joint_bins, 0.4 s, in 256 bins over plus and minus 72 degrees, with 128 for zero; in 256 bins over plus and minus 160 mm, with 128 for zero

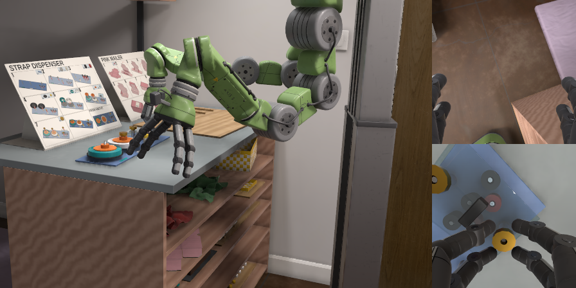R joints -5 9 72 23 132 131 -77, 583 -153 50, 0 -1 -100, -82 -57 0, 17, tips 18 -17 146, 18 17 146, -18 16 146, -18 -17 147. L joints 45 -10 64 78 129 136 -130, 425 542 132, 30 30 -91, 82 -57 8, 126, tips 18 74 147, 18 -74 147, -18 -74 147, -18 74 147. Torso joints 675. Base. Camera 182 1621 449, 10 -96 -24, -99 -11 3

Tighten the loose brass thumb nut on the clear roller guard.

128 129 135 116 132 122 59 17 128 132 128 128 124 128 128 124 128 128 133 128 128 128 129 128 127 129 128 255 128 128 128 128 128 128 128 128 128 128 128 128 126 128 128 128
